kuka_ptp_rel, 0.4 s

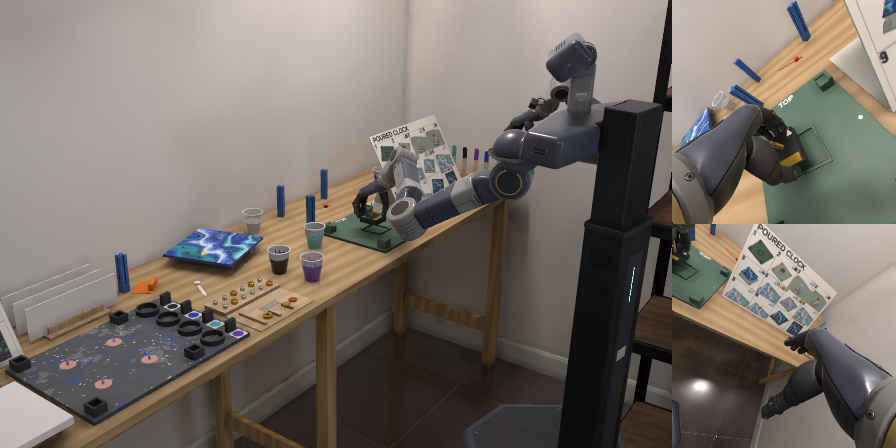R joints 80 88 -49 126 86 -98 42, 372 -279 262, 0 0 -100, 100 0 0, 96, tips 15 -12 123, 21 106 124, 4 106 125, -13 107 122, -28 104 102. L joints 26 63 -67 78 29 -80 51, 628 138 65, 0 0 -100, -98 -18 1, 59, tips 15 -9 124, 21 -82 125, 4 -83 125, -13 -83 122, -27 -79 109. Torso joints 537. Base. Camera -948 1821 934, 67 -65 -36, -69 -72 0

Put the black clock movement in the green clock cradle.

R: PTP_REL {A1 0.02, A2 -0.03, A3 -0.01, A4 -0.04, A5 -0.01, A6 0.01, A7 -0.06}
L: PTP_REL {A1 -2.92, A2 -0.18, A3 -0.48, A4 -2.46, A5 -0.65, A6 1.51, A7 0.93}
L: GRIP(44.2)
L: SET_thumb({thumb_x -0.6, thumb_y -1.0, thumb_z 0.1})
